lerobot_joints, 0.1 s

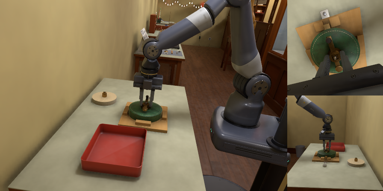R joints -22 31 92 0 56 -80, 459 162 68, 1 0 -100, -98 -20 -1, 29. Torso joints 481. Base. Camera 277 889 440, 24 -88 -41, -95 -29 8
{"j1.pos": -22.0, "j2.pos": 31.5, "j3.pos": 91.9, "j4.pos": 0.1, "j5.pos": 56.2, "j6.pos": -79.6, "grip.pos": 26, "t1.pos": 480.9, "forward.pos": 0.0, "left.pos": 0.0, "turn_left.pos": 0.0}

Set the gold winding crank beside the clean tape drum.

{"j1.pos": -21.9, "j2.pos": 30.1, "j3.pos": 91.2, "j4.pos": 0.1, "j5.pos": 58.3, "j6.pos": -79.7, "grip.pos": 0, "t1.pos": 480.9, "forward.pos": 0.0, "left.pos": 0.0, "turn_left.pos": 0.0}
